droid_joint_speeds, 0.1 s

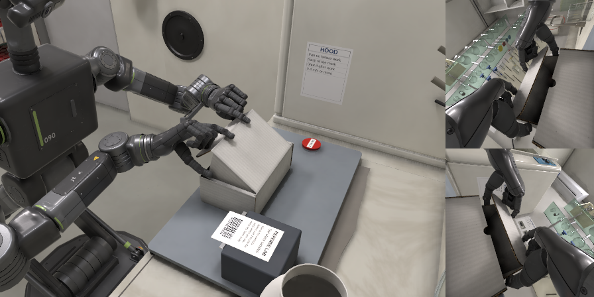R joints 85 29 -81 119 -17 -61 48, 572 22 1057, 95 4 -31, 20 66 72, 55, tips 14 -1 124, 15 95 125, 6 43 75, -10 40 66, -21 39 60. L joints 42 44 -23 123 29 -28 -10, 577 163 1058, 94 -13 -30, -13 68 -72, 42, tips 14 -8 124, 15 -86 125, 6 -44 70, -10 -41 62, -21 -39 56. Torso joints 203. Base. Camera 879 -538 1542, -38 71 -59, 89 46 -1

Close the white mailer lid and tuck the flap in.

[0.00, 0.00, 0.00, 0.00, 0.00, 0.00, 0.00, 0.43, 0.000, 0.000, 0.000, 0.000, 0.000, 0.000, 0.000, 0.000, 0.000, 0.000, 0.000, 0.000, 0.000, 0.000, 0.000, 0.00, 0.00, 0.00, 0.00, 0.00, 0.00, 0.00, 0.56, -0.006, 0.009, 0.003, 0.000, 0.000, 0.000, 0.000, 0.000, 0.000, 0.000, 0.000, 0.000, -0.002, -0.003, 0.012, 0.000, 0.000, 0.000, 0.00]
